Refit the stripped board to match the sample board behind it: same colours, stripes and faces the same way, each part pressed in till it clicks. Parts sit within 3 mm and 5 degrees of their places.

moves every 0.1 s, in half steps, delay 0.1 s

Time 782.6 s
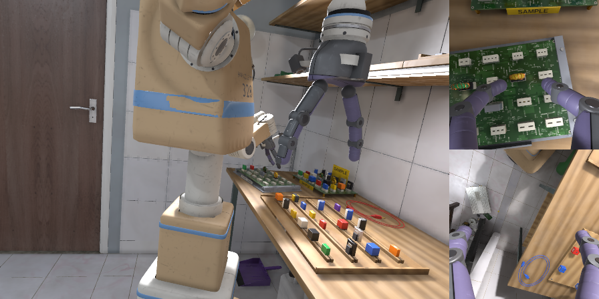C511 R540517347500600500586500551126t500426646i500574647e503441308 L574576572549586516530501404043t500530646i500471647e523548514

L539502399498508499500
L533504395500510500500e451504464
L522506393501510498500e445500470
L514506395499508497500e438498478
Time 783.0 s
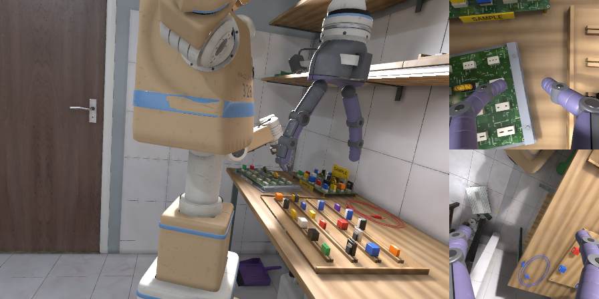C511 R540517347500600500586500551126t500426646i500574647e503441308 L583577550549586513524501403043t500530646i500471647e515549504

L507504394498508499500e429496503
L506504398499508497500e423492556
L505502402499508497500e436486624
L501502413497508497500e478468685
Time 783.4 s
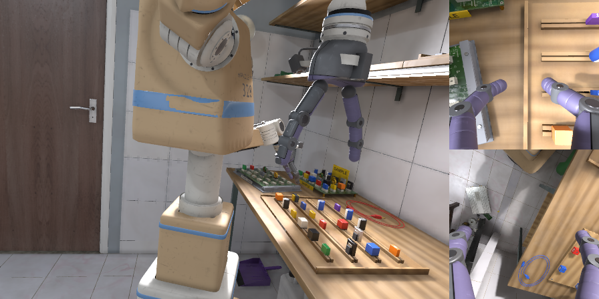C511 R540517346500600500586500551126t500426646i500574647e503441308 L585579528550586511519501402043t500530646i500471647e499548508

L497500431496506499500e524452686
L493500453497504501500e548452635
L493496472e540468573
L495494485e515490522
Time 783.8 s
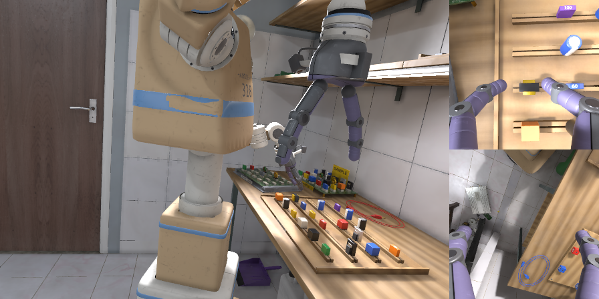C511 R540517347500600500586500551126t500426646i500574647e503441308 L585580516551586509516501401043t500530646i500470647e501539544

Le502502501
L496494499500502500500
hold
L500502500t500498500i500503499
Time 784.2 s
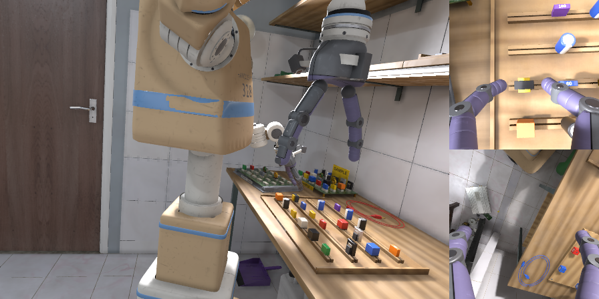C511 R540517347500600500586500551126t500426646i500574647e503441308 L584580515551586508515500401043t500530646i500470647e503537548

L500512500t500494499i500511498
L500524500t500498500i500504499e442542399
L499538502t500501501i500499501e418546336
L494546504e428528335
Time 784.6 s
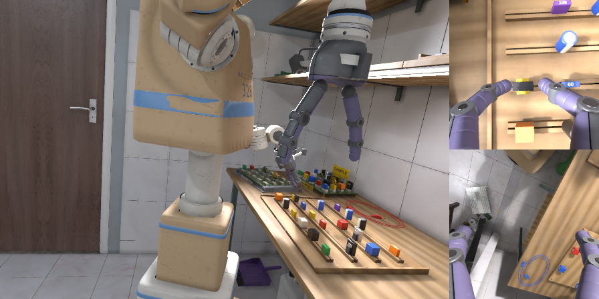C511 R540517347500600500586500551126t500426646i500574647e503441308 L585584514551586507515499401033t500526645i500477645e498542538

L494538504i500496501e462508398
L496524505
hold
L499502504
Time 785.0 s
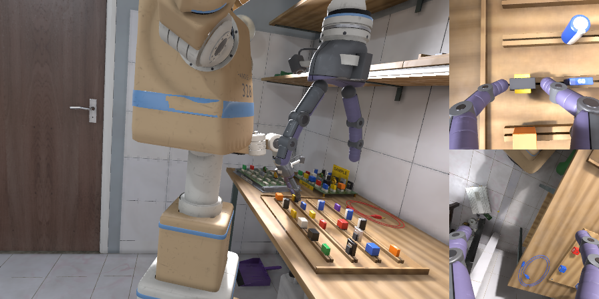C511 R540517346500600500586500551126t500426646i500574647e503441308 L584591514551586508515500401040t500529647i500472647e488545514

hold
Lt500494500i500505500
hold
Lt500494500i500505500
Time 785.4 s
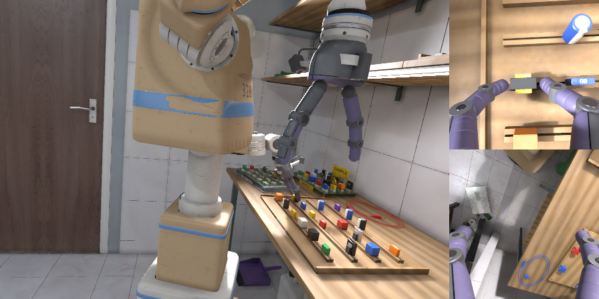C511 R540517346500600500586500551126t500426646i500574647e503441308 L584591515551586508515500401036t500526647i500474647e488545514

Lt500494500i500505500
Li500505500
Lt500490496i500514495
Lt500479490i500530486
Lt500475488i500537481
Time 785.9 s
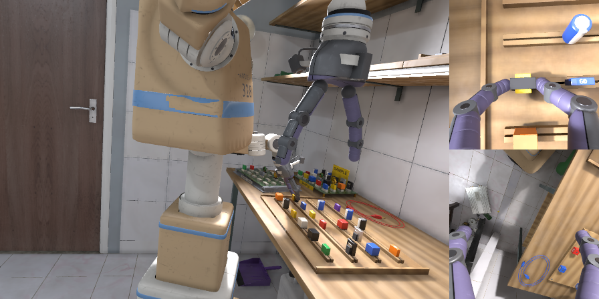C511 R540517346500600500586500551126t500426646i500574647e503441308 L584591514551586508515500401028t500521647i500477647e488545514

L499494502t500477489i500534483
L499482502t500475488i500537481
L499470502
L502458501t500475488i500538480e545496601
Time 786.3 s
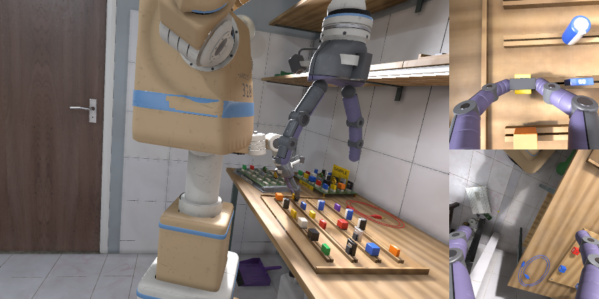C511 R540517346500600500586500551126t500426646i500574647e503441308 L584589515551586508515500401025t500520645i500478646e488545516

L503452499498500499500e584474661
L499456504e605448679
L497460522501498503500e572452614
L500458536501496503500e522482533
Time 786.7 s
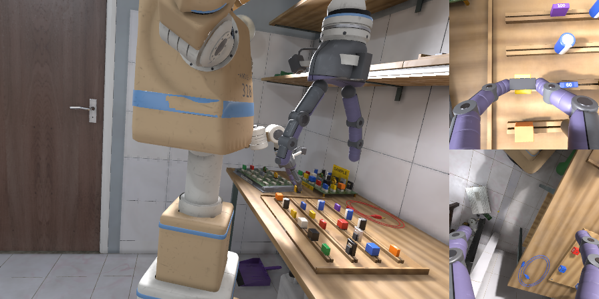C511 R540517347500600500586500551126t500426646i500574647e503441308 L585581514552585508515500401025t500520645i500478646e503539544

L510462556499494502500
L513478583500492500500
L514490600500490500500e496558365
L509496607502490501500e523538381
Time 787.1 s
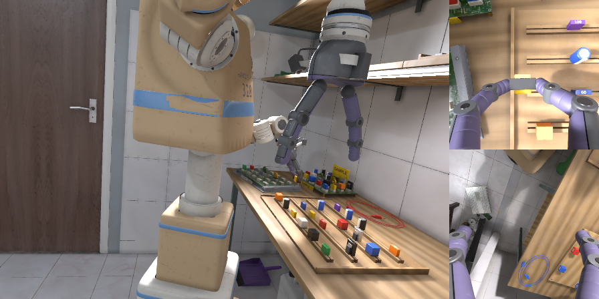C511 R540517347500600500586500551126t500426646i500574647e503441308 L587574526551586509519499402025t500520645i500478646e503543537

L503500611504488501500e543524403
L495502611504488501500
L487502610504488501500
L481500610502488501500e562498488
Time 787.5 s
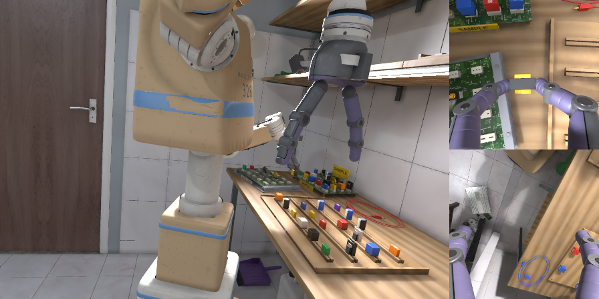C511 R540517346500600500586500551126t500426646i500574647e503441308 L588573548550586512525499403025t500520645i500478646e511549516

L473502607502490501500e561494496
L466504604502490501500e556490511
L460506603501488503500
L457506597501488503500
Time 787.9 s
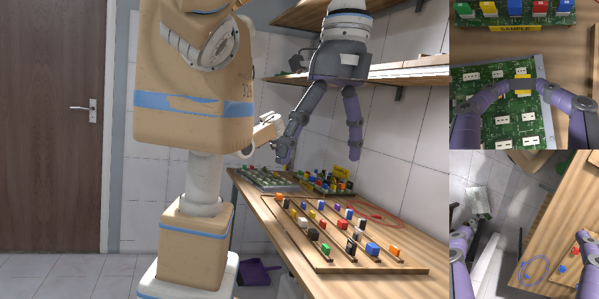C511 R540517347500600500586500551126t500426646i500574647e503441308 L583574570550585516532499405025t500520645i500478646e524547516

L460504585502490501500
L465502568502492501500
L475502548
L483500530501496503500
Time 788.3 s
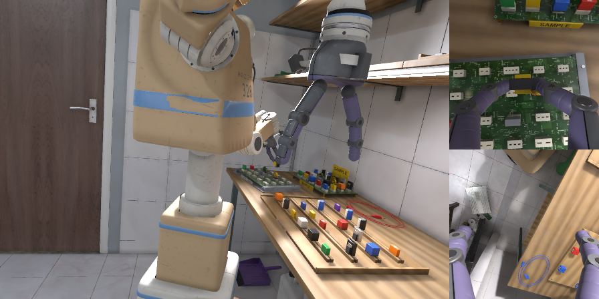C511 R540517347500600500586500551126t500426646i500574647e503441308 L575575587548585519538499408025t500520645i500478646e532545523

L489498513
L494498504
hold
hold
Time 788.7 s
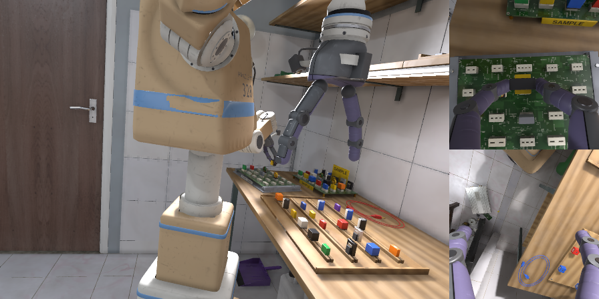C511 R540517347500600500586500551126t500426646i500574647e503441308 L573575592547586520540500408025t500520645i500478646e533544525

L509498503
L521502507
L531508513
L537516515
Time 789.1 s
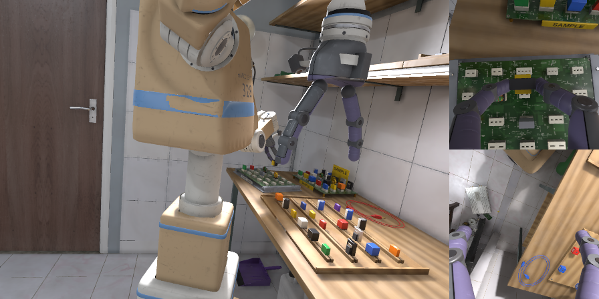C511 R540517347500600500586500551126t500426646i500574647e503441308 L575576592547586520540500408025t500520645i500478646e536543525

L528530512
L511540504
L501536498
L497526497
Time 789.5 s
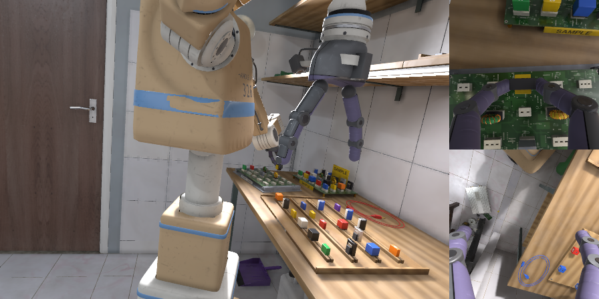C511 R540517347500600500586500551126t500426646i500574647e503441308 L581582595547586520539499408025t500520645i500478646e548537523

L496518499502500501500
L498512499
L500510500
L500510500
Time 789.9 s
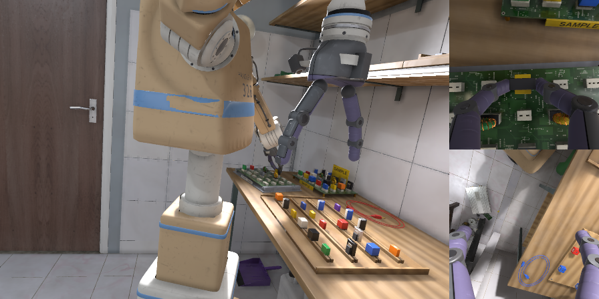C511 R540517347500600500586500551126t500426646i500574647e503441308 L581587595547586520539500408025t500520645i500478646e553534521

hold
Li500539479
L498502499
Lt500474488i500540478
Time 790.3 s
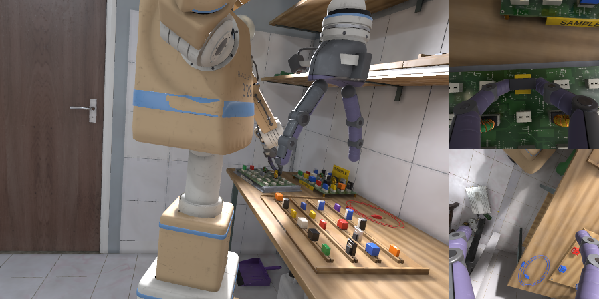C511 R540517347500600500586500551126t500426646i500574647e503441308 L581588595547586521539500408025t500520645i500478646e555533521

hold
L500508500
L500512500
L502518501
L501524503
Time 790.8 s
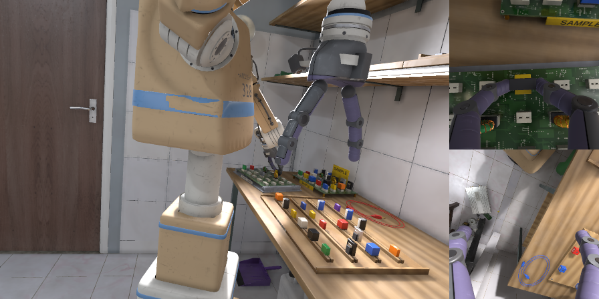C511 R540517346500600500586500551126t500426646i500574647e503441308 L581589595548585521539501408025t500520645i500478646e555533520

L502524501t500472486
L502520501t500470485i500542477
L500504500i500543477
L496490499t500470485
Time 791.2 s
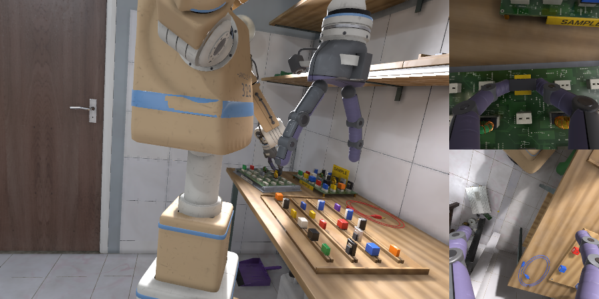C511 R540517346500600500586500551126t500426646i500574647e504441308 L581589595548585521539501408025t500519645i500478645e556532521

L496488499i500543476
hold
hold
hold
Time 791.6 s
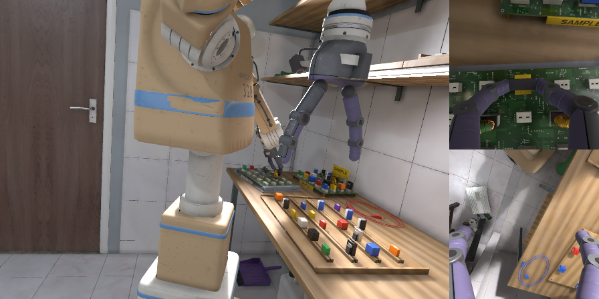C511 R540517347500600500586500551126t500426646i500574647e503441308 L581588595547586520539500408025t500520645i500478646e554534520

Lt500476489i500535483
Lt500492497i500513496
Lt500501500i500499500
Lt500503500i500497500
Lt500503500i500496500
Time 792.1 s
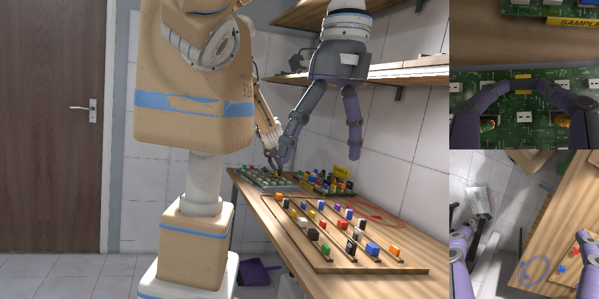C511 R540517347500600500586500551126t500426646i500574647e503441308 L581588595547586520539500408029t500522646i500476646e554534520

hold
hold
Lt500503500
L498496499t500503500
L497486501t500503500
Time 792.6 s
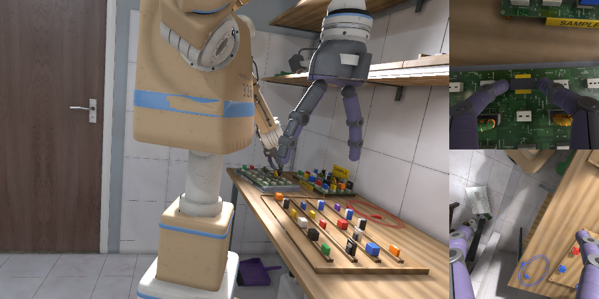C511 R540517347500600500586500551126t500426646i500574647e503441308 L581588594547586520539500408035t500525646i500473646e554534521

L497472501
L499452497
L501440490
L511450470t500495499i500507499
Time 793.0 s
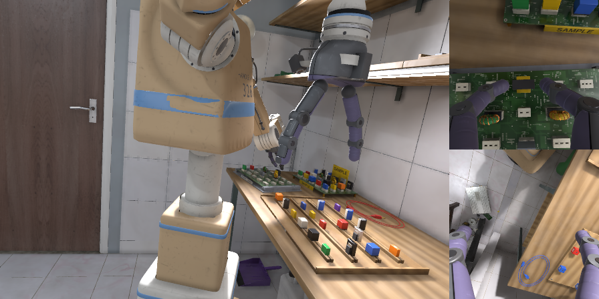C511 R540517347500600500586500551126t500426646i500574647e503441308 L581581594547586521540501408038t500528646i500473646e548537522

L520466450499504497500t500500501i500500501
L529482423499506497500t500492498i500511497
L534490408499508497500t500501501i500498501e456524455
L538494399498508499500e457522453
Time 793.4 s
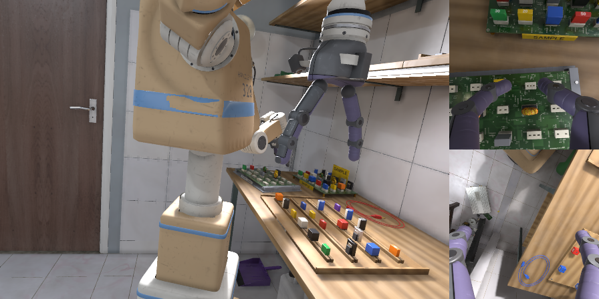C511 R540517347500600500586500551126t500426646i500574647e503441308 L586575582547586520537501407028t500523645i500479645e536543522

L538494399498508499500e456516468
L537494401499508497500e459510484
L536496402499508497500e463508496
L539496401499506497500e469504510
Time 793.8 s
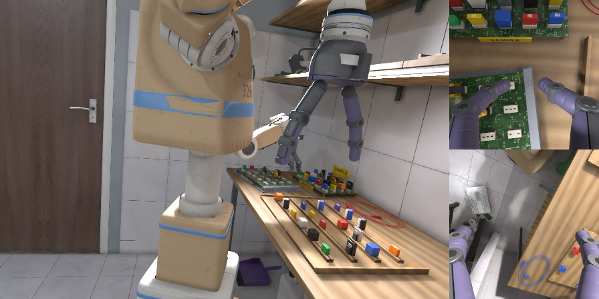C511 R540517347500600500586500551126t500426646i500574647e503441308 L594574561548586517533500405034t500526646i500475647e525547516

L539496401499506497500e477500524
L539496401498508499500e490496535
L537498401498508499500e507492541
L536500402498508499500
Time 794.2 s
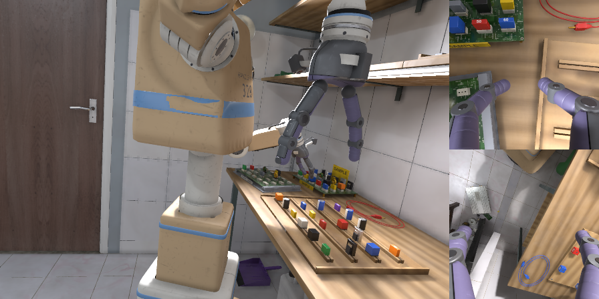C511 R540517347500600500586500551126t500426646i500574647e503441308 L603575539549586515528501404034t500526646i500475647e520547522

L538498403499508497500
L539500401499508497500
L539500401498508499500
L539500401498508499500
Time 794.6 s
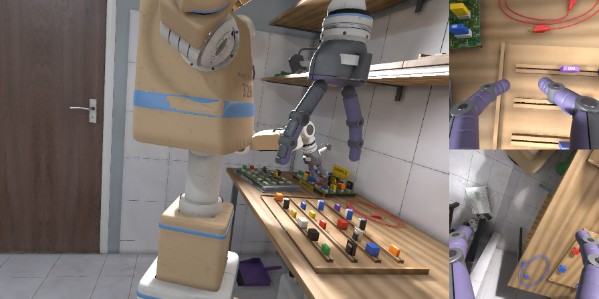C511 R540517347500600500586500551126t500426646i500574647e503441308 L611576518550586513524500403034t500526646i500475647e526544529

L539500401498508499500
L538500403499508497500
L537502407501508498500
L531502418500506500500
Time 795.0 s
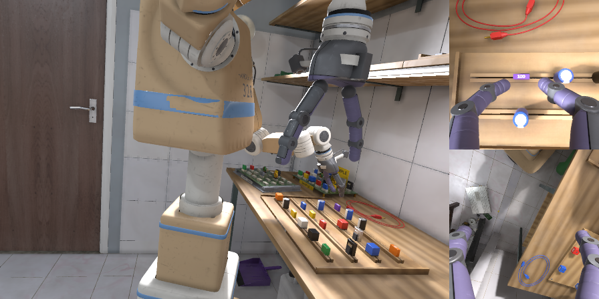C511 R540517346500600500586500551126t500426646i500574647e503441308 L619578497551586510519500402034t500526646i500475647e538542522

L526500433498504499500
L516498455498504499500
L509498475
L503498491
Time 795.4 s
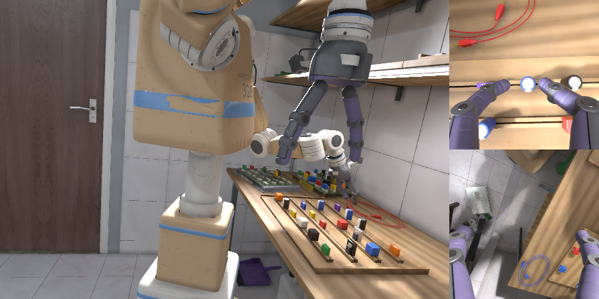C511 R540517346500600500586500551126t500426646i500574647e503441308 L624579484550586508516501401034t500526646i500475647e544541510

hold
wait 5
L499496504
hold
hold
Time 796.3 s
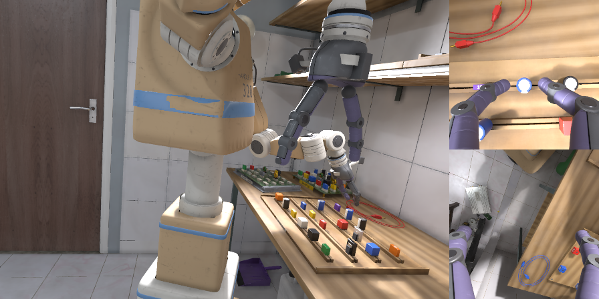C511 R540517346500600500586500551126t500426646i500574647e503441308 L625578483551586508516500401034t500526646i500475647e544541509

L497498503
Lt500498500i500502500
L497508503t500499500i500501500
L497520501
L497534501
L497542501
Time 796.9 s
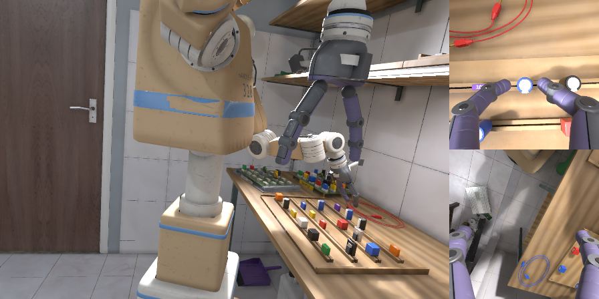C511 R540517346500600500586500551126t500426646i500574647e503441308 L625581484551586508516500401032t500525646i500476647e542542507

L497538503
L497524503
L497510501
L497502501
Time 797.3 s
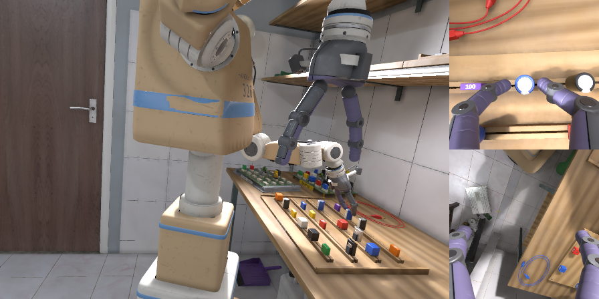C511 R540517346500600500586500551126t500426646i500574647e503441308 L624589484550586508516500401032t500525646i500476647e536544501

hold
Lt500494500i500505500
hold
Li500505500
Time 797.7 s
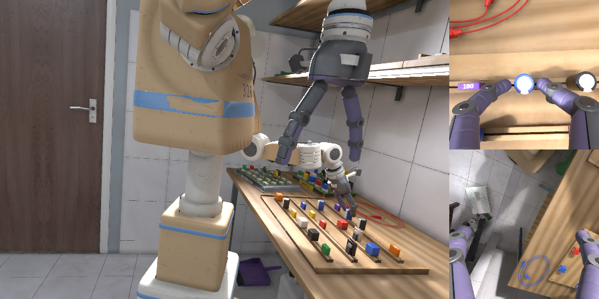C511 R540517346500600500586500551126t500426646i500574647e503441308 L624589484551586508516500401028t500522646i500478647e536544501

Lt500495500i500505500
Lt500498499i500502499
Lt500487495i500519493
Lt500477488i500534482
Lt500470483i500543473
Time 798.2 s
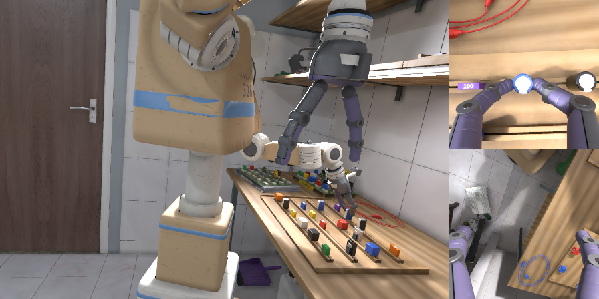C511 R540517346500600500586500551126t500426646i500574647e503441308 L624589484551586508516500401020t500518646i500481646e536544501

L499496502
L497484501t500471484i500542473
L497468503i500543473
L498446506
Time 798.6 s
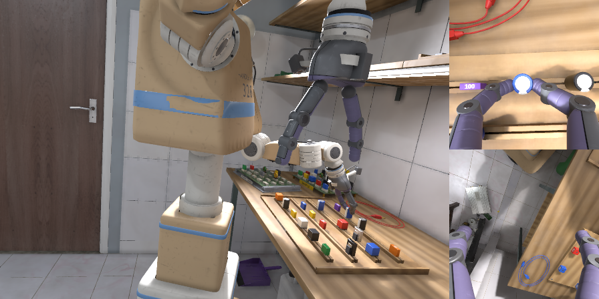C511 R540517346500600500586500551126t500426646i500574647e503441308 L624587484551586508515500401017t500516645i500482646e536544501

L497430508t500480489i500530481
L490438522t500485493i500522488
L482456538499498502500t500510505i500490506e534478584
L484476533t500509505i500490505e513486560
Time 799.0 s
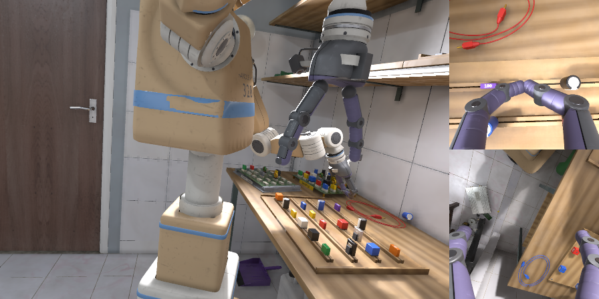C511 R540517346500600500586500551126t500426646i500574647e503441308 L623575486551585508515500401000t500506642i500495642e545540512

L490490516e503494520
hold
hold
hold
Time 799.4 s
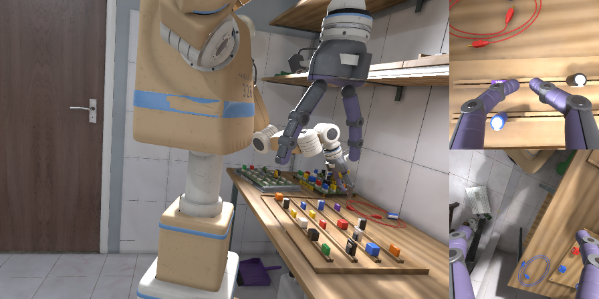C511 R540517346500600500586500551126t500426646i500574647e503441308 L622574489551586508516500401012t500515646i500486646e547539520

hold
hold
hold
hold
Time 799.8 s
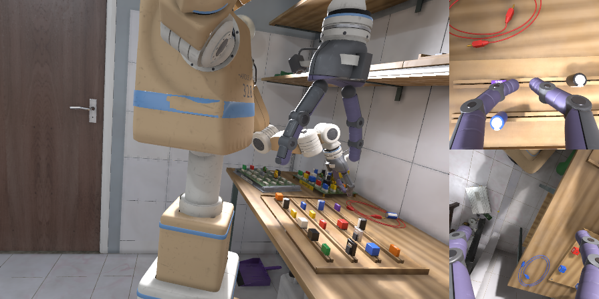C511 R540517346500600500586500551126t500426646i500574647e503441308 L622574489551586508516500401012t500515646i500486646e547539520

L497496503
L496498505 B500500498
L495498509500498500500 B500500495
L494498513 B500500493
L492496516500496500500 B500500492
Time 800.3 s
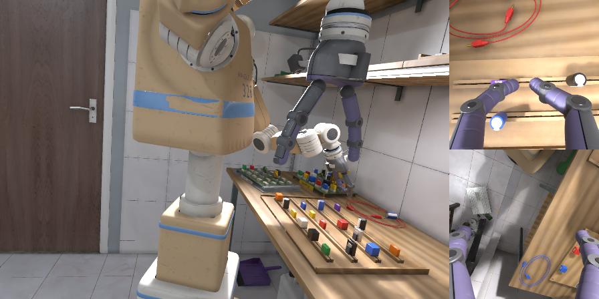C511 R539517346500600500586500551126t500426646i500574647e502441308 L622573489551586508516500401012t500515646i500486646e547539520

L489498520500494500500 B499501490
L491498522500494500500 B499501488
L488496525500494500500 B499501485
L487496529500494500500 B500500484
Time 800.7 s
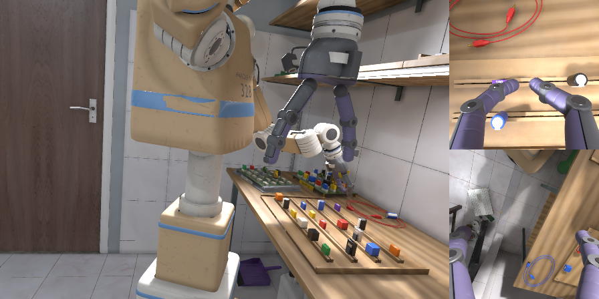C511 R536517345500600500588500548126t500426646i500574647e498441308 L622574490551586509517500401012t500515646i500486646e549538523

L486496531500494500500 B500500483
L487498532500492500500 B499501481
L484498535500492500500 B499501479
L482498539500492500500 B499501478
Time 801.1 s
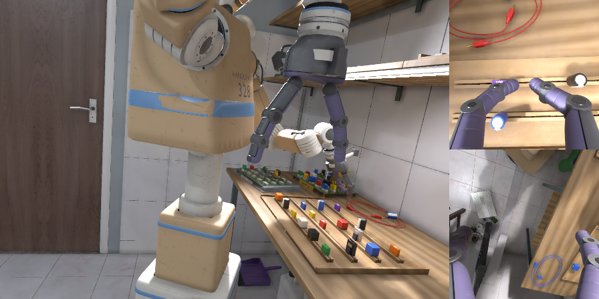C511 R531517343500600500590500543126t500426646i500574647e491441308 L622573489551586509516500401012t500515646i500486646e553536526

L483498537500490500500 B499501478
L483498539500490500500 B499501477
L483498541500490500500 B499501476
L482498543500490500500 B499501475
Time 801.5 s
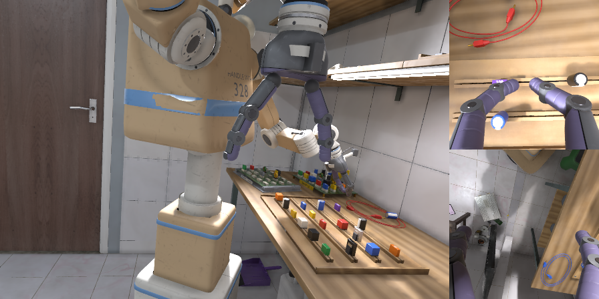C511 R524517342500600500593500537126t500426646i500574647e482441309 L621573490551586508516500401012t500515646i500486646e558534531

L483498542500490500500 B499501475
L482496542500490500500 B499501475
L482498542500490500500 B499501475
L483498540500490500500 B499501476
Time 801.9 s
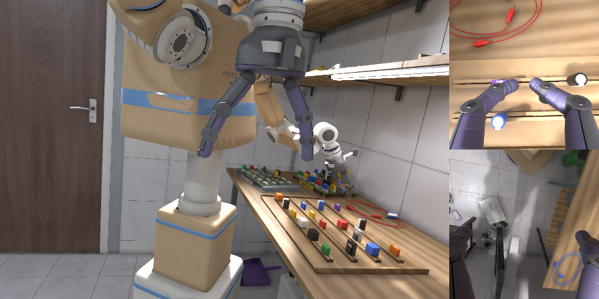C511 R516517340500600500595500530126t500426646i500574647e472441311 L621573490551585508516500401012t500515646i500486646e563531534

L482498539500490500500 B499501476
L483498539500490502500 B499501477
L484498539500490502500 B500501478
L485496535500492500500 B500501479
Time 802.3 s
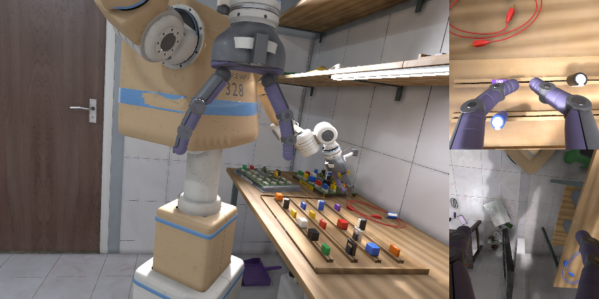C511 R509517339500600500597500523126t500426646i500574647e463441313 L621573490551586508517499401012t500515646i500486646e567528537

L485498534502492500500 B499501480
L488498530502492500500 B499501481
L488498530500494500500 B499501483
L488498526500494500500 B499501485
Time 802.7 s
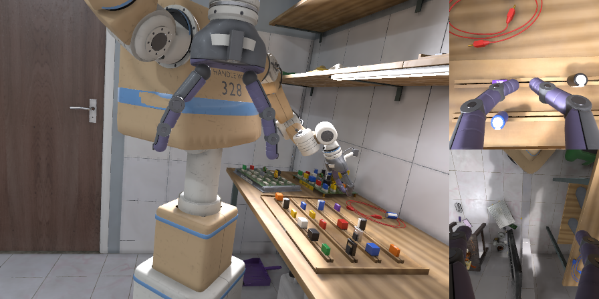C511 R503517339500600500598500518126t500426646i500574647e455441316 L622573490551586509516500401012t500515646i500486646e572525538

L491496522500494500500 B500501487
L491498520500496500500 B500500488
L493498516500496500500 B500500490
L493496512 B500500492
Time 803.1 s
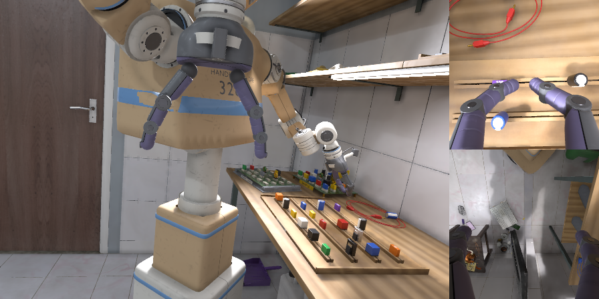C511 R499517339500600500599500514126t500426646i500574647e450441318 L622574490551586508516500401012t500515646i500486646e575523539

L495498508500498500500 B500500495
L496498506 B499500497
hold
hold
